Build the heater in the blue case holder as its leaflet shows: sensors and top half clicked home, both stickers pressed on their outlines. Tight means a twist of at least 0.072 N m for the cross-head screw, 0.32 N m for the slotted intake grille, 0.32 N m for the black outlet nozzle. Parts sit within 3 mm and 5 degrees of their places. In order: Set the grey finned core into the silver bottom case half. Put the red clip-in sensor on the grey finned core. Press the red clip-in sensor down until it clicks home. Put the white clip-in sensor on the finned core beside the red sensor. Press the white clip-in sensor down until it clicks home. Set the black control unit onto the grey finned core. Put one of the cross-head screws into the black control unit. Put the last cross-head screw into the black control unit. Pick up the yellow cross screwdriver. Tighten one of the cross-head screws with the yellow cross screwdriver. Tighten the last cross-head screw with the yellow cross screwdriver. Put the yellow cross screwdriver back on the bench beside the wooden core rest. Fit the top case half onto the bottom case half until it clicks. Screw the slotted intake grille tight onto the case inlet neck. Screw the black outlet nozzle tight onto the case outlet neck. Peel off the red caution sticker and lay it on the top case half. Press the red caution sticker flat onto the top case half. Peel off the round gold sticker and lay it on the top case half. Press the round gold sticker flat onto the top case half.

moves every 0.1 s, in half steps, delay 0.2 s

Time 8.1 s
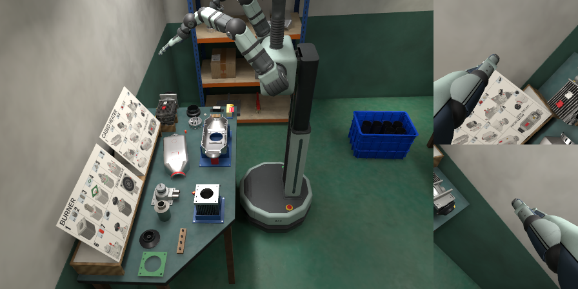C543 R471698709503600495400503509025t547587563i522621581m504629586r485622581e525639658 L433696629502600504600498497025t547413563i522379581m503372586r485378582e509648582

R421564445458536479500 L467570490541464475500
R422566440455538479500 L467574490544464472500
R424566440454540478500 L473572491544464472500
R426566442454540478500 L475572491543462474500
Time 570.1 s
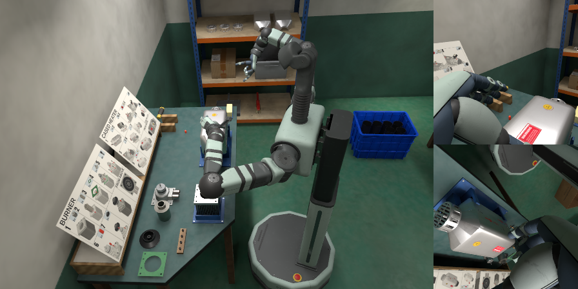C543 R517733637408534482538568437060t512490603i512589603m506536563r492534555e599696617 L478740541532560573580524445081t513511603i518411604m503410605r489410602e479715422

hold
hold
hold
hold
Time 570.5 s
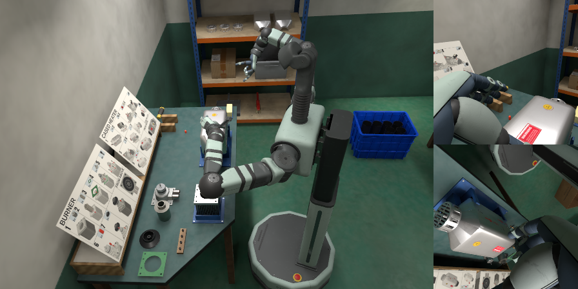C543 R517733637408534482538568437060t512490603i512589603m506536563r492534555e599696617 L478740541532560573580524445081t513511603i518411604m503410605r489410602e479715422

done
